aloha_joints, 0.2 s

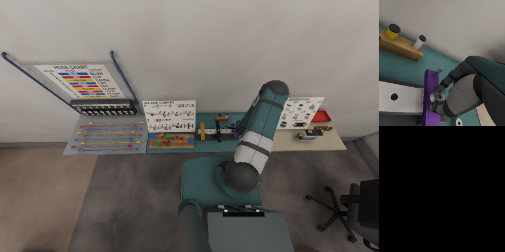R joints 28 72 111 -40 0, 476 -208 94, 0 0 -100, 88 -48 0, 11, tips 13 29 125, 16 65 126, 7 44 73. Torso joints 964. Head 0 62. Camera 4 173 1037, 47 0 -88, 0 -100 0
[0.496, 1.253, 1.944, -0.703, 0.000, 0.11, 0.013, 0.029, 0.125, 0.016, 0.065, 0.126, 0.007, 0.044, 0.073, 0.964, 0.001, 1.083]

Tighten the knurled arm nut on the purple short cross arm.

[0.496, 1.253, 1.944, -0.702, 0.000, 0.13, 0.017, 0.026, 0.125, 0.015, 0.068, 0.126, 0.007, 0.044, 0.073, 0.964, 0.001, 1.082]
